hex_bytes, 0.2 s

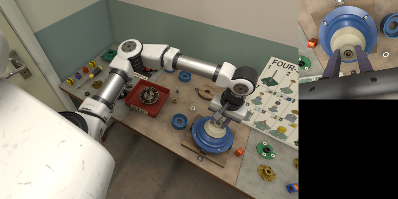R 262 558 340, 0 100 0, -84 -1 54, 32. Base. Camera 1499, 0 77 63, 100 1 0

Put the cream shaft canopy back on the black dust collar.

7FF7FE858800800800C7D800800800
